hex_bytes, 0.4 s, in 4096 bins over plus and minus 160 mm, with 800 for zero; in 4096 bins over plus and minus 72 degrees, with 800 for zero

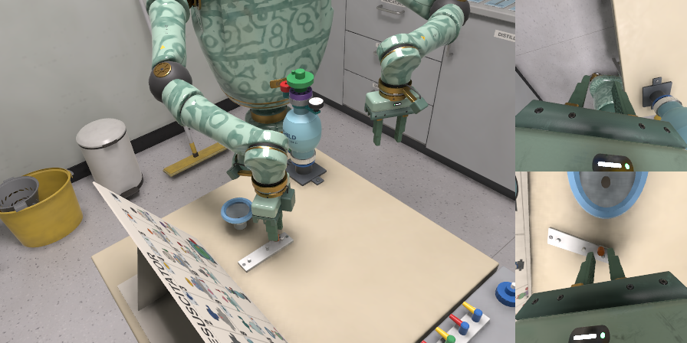R -27 673 622, 1 100 0, 32 0 95, 23. L 254 609 835, -1 100 0, -99 -1 -16, 41. Base. Camera 712, -6 63 77, 100 10 0

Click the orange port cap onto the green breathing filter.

80680785D800800800D558008008008008008009FA800800800
